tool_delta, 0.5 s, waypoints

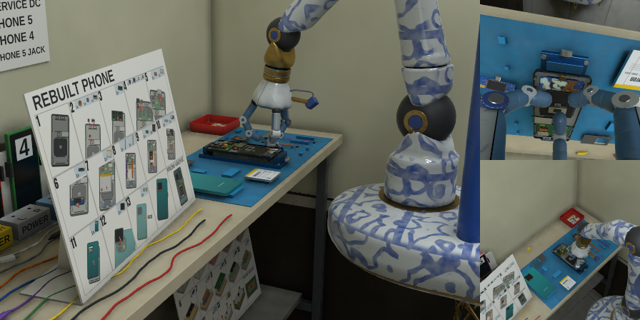R 59 429 1455, -14 99 6, -72 -6 -69, 24, tips 0 -20 133, 17 10 133, -17 9 133. Base. Camera 477, 0 31 95, 100 0 0

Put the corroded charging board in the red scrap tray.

R516494505498494518499t500500499i500500500m500500500 B500500500
